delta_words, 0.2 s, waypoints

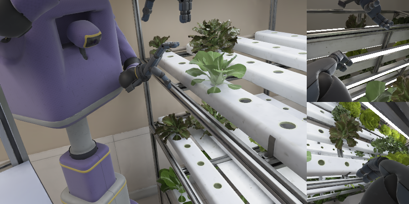R 20 51 586, -6 100 -1, 86 5 -51, 83, tips 17 -11 104, 26 92 107, 7 92 107. L 45 227 769, 88 23 -41, -22 97 7, 83, tips 17 31 91, 26 -113 92, 7 -113 92. Camera 1565, -5 41 91, 99 11 0

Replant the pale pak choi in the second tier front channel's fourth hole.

R near 1 tipaway 0 L right 48 down 12 near 8 ccw 2 tipright 2t500501499i500500500m500500500
